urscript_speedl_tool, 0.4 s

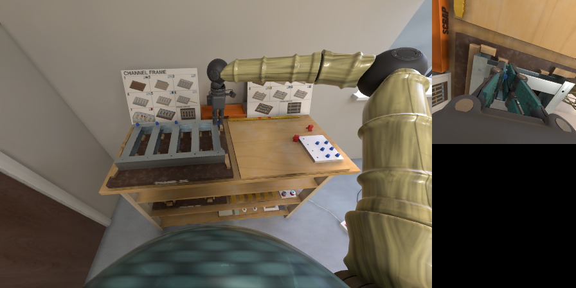R 9 434 584, 1 100 -1, 9 -1 -100, 6. Base. Head 0 46. Camera 553, 0 72 70, 100 0 0

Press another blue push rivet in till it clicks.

speedl(in_tool([-0.218, -0.097, -0.011, 0.00, 0.00, 0.00]), a=5)
rq_move(254)
set_base([0.000, 0.000, 0.000])
set_head([0.00, 0.00])
